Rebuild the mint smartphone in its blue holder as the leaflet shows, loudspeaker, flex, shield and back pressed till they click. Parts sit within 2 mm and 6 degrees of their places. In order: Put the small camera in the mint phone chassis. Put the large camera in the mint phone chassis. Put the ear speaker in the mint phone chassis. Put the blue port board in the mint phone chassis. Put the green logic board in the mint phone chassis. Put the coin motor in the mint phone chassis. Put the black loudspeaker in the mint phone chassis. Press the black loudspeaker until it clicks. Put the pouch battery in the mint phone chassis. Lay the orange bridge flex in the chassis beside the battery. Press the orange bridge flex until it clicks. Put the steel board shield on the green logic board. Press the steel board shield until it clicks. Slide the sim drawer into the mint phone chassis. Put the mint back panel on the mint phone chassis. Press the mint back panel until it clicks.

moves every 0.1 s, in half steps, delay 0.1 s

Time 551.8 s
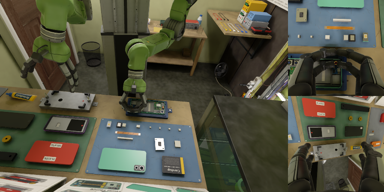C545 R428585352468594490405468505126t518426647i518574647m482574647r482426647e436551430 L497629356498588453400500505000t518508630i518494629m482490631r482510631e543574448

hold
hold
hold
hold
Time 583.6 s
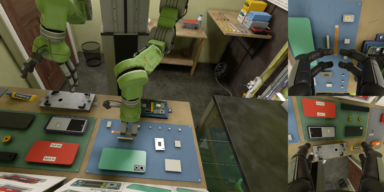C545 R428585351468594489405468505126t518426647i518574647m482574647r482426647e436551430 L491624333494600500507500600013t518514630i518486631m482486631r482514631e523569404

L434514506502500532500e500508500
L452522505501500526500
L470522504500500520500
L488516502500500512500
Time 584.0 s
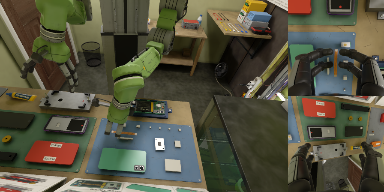C545 R428585351468594490405468505126t518426647i518574647m482574647r482426647e436551430 L478628334474597502507500600013t518514630i518486631m482486631r482514631e523571405

hold
L500500502
hold
L500500502
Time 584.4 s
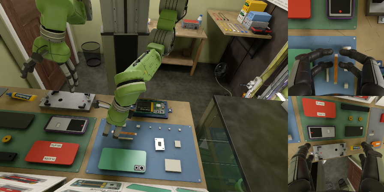C545 R428585351468594490405468505126t518426647i518574647m482574647r482426647e436552430 L477629334470596502507500600013t518514630i518486631m482486631r482514631e523571405

L500512502
L499524504500502500500
L499526504
L500520502
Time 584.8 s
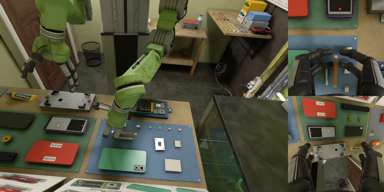C545 R428585351468594490405468505126t518426647i518574647m482574647r482426647e436552430 L477633334471596503508500600013t518514630i518486631m482486631r482514631e523572405

hold
hold
hold
Lt500497500i500503500m500503500r500497500
Lt500494500i500505500m500505500r500495500
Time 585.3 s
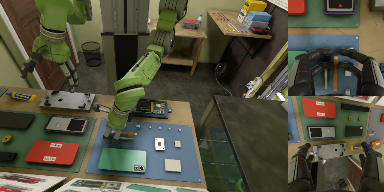C545 R428585351468594490405468505126t518426647i518574647m482574647r482426647e436552430 L477634334471596503508500600013t518514630i518486631m482486630r482514630e523572405

Li500505500
Lt500496500i500505500m500505500r500495500
Lt500497500i500505500m500501500r500499500
Lt500497500i500505500m500500499r500500499
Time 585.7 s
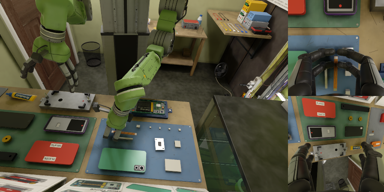C545 R428585351468594490405468505126t518426647i518574647m482574647r482426647e436551430 L477634334471596503508500600000t518508630i518492631m482490631r482510631e523572405

Lt500501500i500501500m500502499r500498499
L500492502t500499499i500503498m500505498r500495498
L503482506t500499498
L508478513t500498498i500504497m500507497r500493497
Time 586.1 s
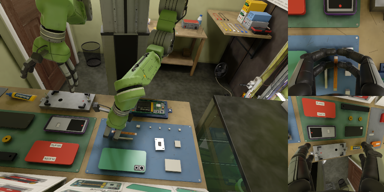C545 R428585351468594490405468505126t518426647i518574647m482574647r482426647e436552430 L477634334471596503508500600000t518508631i518494631m482490631r482510631e523572405

L512482518t500499499i500502498m500505497r500496497
L508488513
Li500501499
Lm500504498r500495498
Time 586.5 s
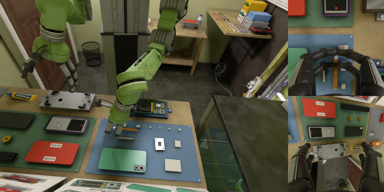C545 R428585352468594490405468505126t518426647i518574647m482574647r482426647e436551430 L479630337470595502508500600000t518507630i518494630m482490631r482511631e524572407

L502500502
hold
L501498504
L509490517
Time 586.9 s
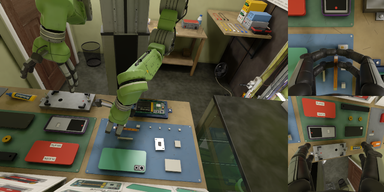C545 R428585351468594490405468505126t518426647i518574647m482574647r482426647e436552430 L479630337470596503508500600000t518507630i518494630m482490631r482510631e524572407

L520482533500498500500
L536480550
L547484566
L553490578
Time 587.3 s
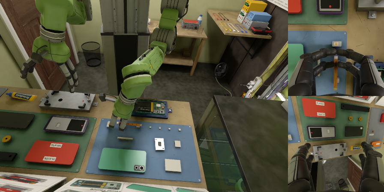C545 R428585351468594490405468505126t518426647i518574647m482574647r482426647e436551430 L484627344470596502507500600000t518507630i518494630m482490631r482510631e529574418

L556496579502498500500
L552502574
L547508566
L534512553
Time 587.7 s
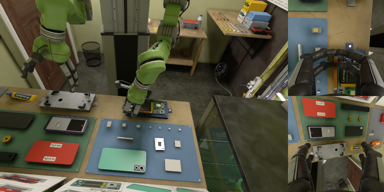C545 R428585352468594490405468505126t518426647i518574647m482574647r482426647e436551430 L495626360470595502506500600000t518507630i518494630m482490631r482510631e534575434

Re500498500 L523516536500498500500e509510539
L514514520
hold
hold
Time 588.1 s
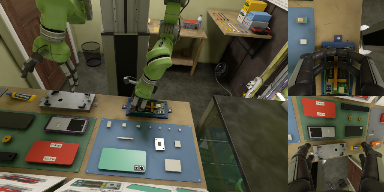C545 R428585352468594490405468505126t518426647i518574647m482574647r482426647e436551430 L500629366470595501505500600000t518507630i518494630m482490631r482510631e536576440

L500500502
hold
L500502502
L498504502500502500500
L498504502
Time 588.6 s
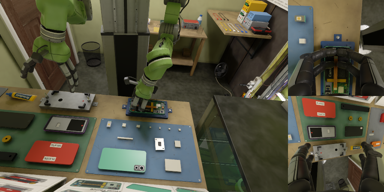C545 R428585351468594490405468505126t518426647i518574647m482574647r482426647e436551430 L500630367470595501505500600000t518507630i518494630m482490631r482510631e536576440

hold
hold
L500500500
hold
L500500500
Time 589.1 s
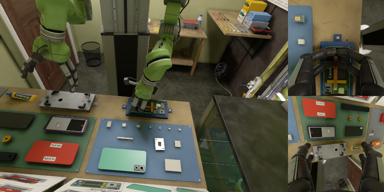C545 R428585351468594490405468505126t518426647i518574647m482574647r482426647e436551430 L500630367470595502506500600000t518507630i518494630m482490631r482510631e536576440

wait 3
Lt500501500i500499500m500502498r500498498
Lt500504501i500495501m500499499r500501499
Lt500506501i500493501m500496499r500504499
Lt500505501i500493501m500496500
Lt500503500i500496500
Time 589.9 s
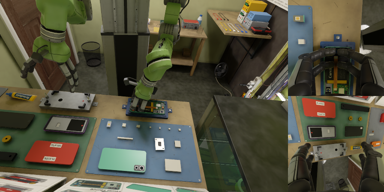C545 R428585351468594490405468505126t518426647i518574647m482574647r482426647e436551430 L500630366470595502506500600008t518512631i518489631m482488630r482512630e536576440

hold
hold
L500498502
L500488502
L500478500
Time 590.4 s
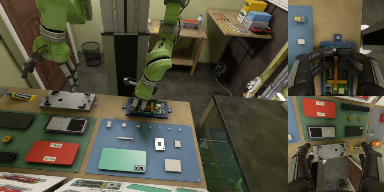C545 R428585351468594490405468505126t518426647i518574647m482574647r482426647e436551430 L500630367470595502506500600012t518514631i518486631m482486631r482514630e536576440

L500482500
L500494502
hold
hold
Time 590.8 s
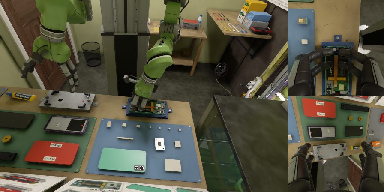C545 R428585351468594490405468505126t518426647i518574647m482574647r482426647e436551430 L500627366470595502506500600012t518514631i518486631m482486631r482514630e536576440

L513504502t500495500i500505500m500505500r500495500
L525508501t500494497i500508496m500508496r500492496
L527510501502500500500t500498500i500502500m500502500r500499500
L520508500t500498499i500504498m500504498r500497498
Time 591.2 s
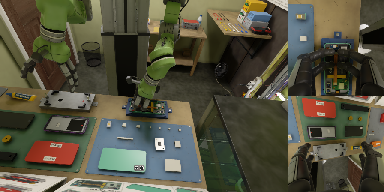C545 R428585351468594490405468505126t518426647i518574647m482574647r482426647e436551430 L503628366470595502506500600002t518509629i518491629m482491629r482509629e536576440

L510508500t500492495i500512493m500512493r500488493
L502510502t500499500i500502500m500502500r500499500
L498514502t500495498i500508497m500508497r500492497
L498516502t500502503i500496503m500497503r500503503
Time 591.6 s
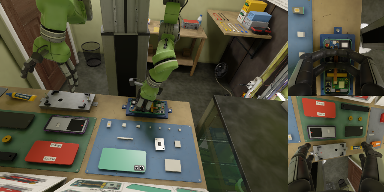C545 R428585351468594490405468505126t518426647i518574647m482574647r482426647e436551430 L505631366470595503506499600000t518507629i518495628m482494628r482507628e536576440

L498516502t500502502m500496503
L496522503m500495504r500503503
L498522502m500494505r500503504
Lr500503506
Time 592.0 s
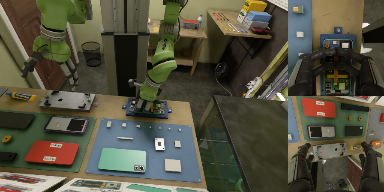C545 R428585352468594489405468505126t518426647i518574647m482574647r482426647e436551430 L504631366471596501506500600002t518509631i518491630m482494626r482508626e536576440

Lm500493507r500504507
Lm500492508r500504508
L499516504t500503500i500497501m500487509r500508509
L501496504t500505500i500495500m500483509r500512509
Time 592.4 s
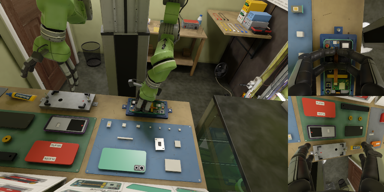C545 R428585352468594489405468505126t518426647i518574647m482574647r482426647e436551430 L504631366472596501505500600004t518510631i518490631m482494627r482507627e536576440

L504478501m500482509r500514509
L512476500m500485506r500514506
L520482498501500504500m500499499r500501498
L514492501m500507496r500496496
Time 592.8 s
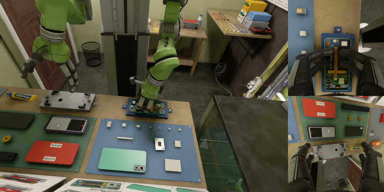C545 R428585351468594490405468505126t518426647i518574647m482574647r482426647e436551430 L507627366470595503506499600012t518514631i518486630m482477635r482520635e536575440

L507498503500500502500m500508496r500494496
hold
hold
L498514500500500498500
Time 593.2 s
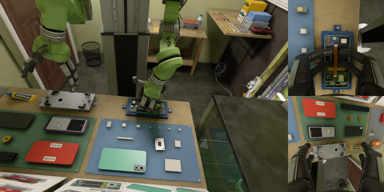C545 R428585352468594490405468505126t518426647i518574647m482574647r482426647e436551430 L508627366469595503506499600012t518514631i518486630m482485631r482515631e535575440

L498524500
L500518500498500498500
hold
L500502502
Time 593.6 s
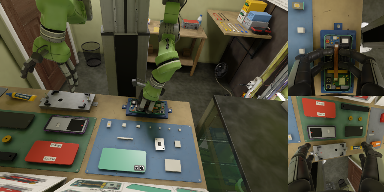C545 R428585351468594490405468505126t518426647i518574647m482574647r482426647e436551430 L507630366470595502506500600012t518514631i518486630m482485631r482514631e536576440

hold
Lt500498500i500503500m500503500r500497500
Lt500496500i500505500m500505500r500495500
Lt500496500m500505500r500495500
Lt500496500i500505500m500505500r500495500
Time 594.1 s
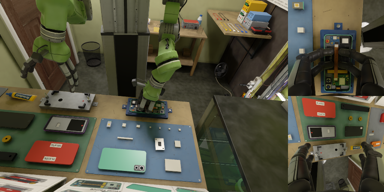C545 R428585351468594490405468505126t518426647i518574647m482574647r482426647e436551430 L508631366471596502506500600006t518511631i518489630m482489630r482511630e536576441

Lt500496500i500505500m500500501r500500501
Lt500496500i500505500m500499500r500500499
L500500502t500496500m500500499r500500499
L500494502t500500498i500502498m500504498r500496498
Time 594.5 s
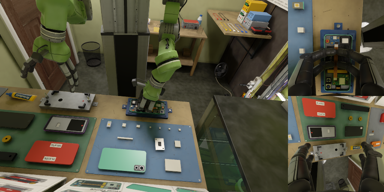C545 R428585352468594490405468505126t518426647i518574647m482574647r482426647e436551430 L508631366471596502506500600000t518507631i518494631m482489631r482510630e536576441

L498484500t500499498i500503498m500505499r500495499
L492478501
L488480502m500505498r500495498
L491488504
